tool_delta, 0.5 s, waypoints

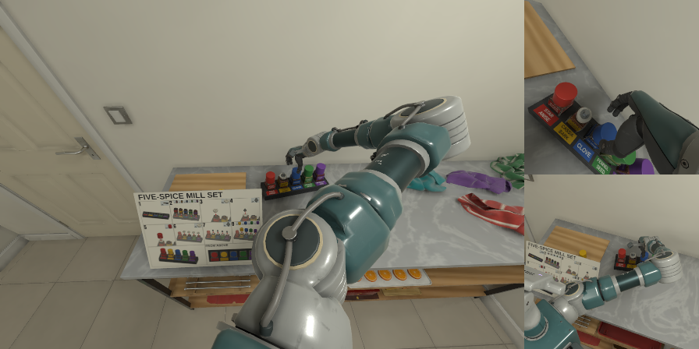R 149 559 614, 1 100 0, -43 0 90, 53, tips 14 12 124, 24 81 126, 7 80 126, -10 41 58, -22 40 53. Base. Head -70 45. Camera 710, 0 71 71, 100 0 0

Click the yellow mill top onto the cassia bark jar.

R682546506501500452501t502500500i500501500m499502500r500500506l500499505 B500500500 E500500
